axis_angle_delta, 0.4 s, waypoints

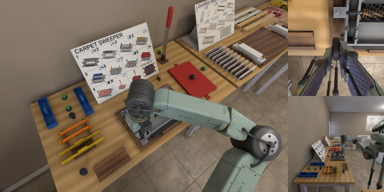R 589 31 126, 0 1 -100, 34 -94 -1, 13. Base. Camera 371 85 694, 55 -17 -82, -26 -96 2

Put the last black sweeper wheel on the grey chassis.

position: 9.5 -12.8 0.0; rotation: -0.89 -0.45 0.08 0.5; gripper: 0.9
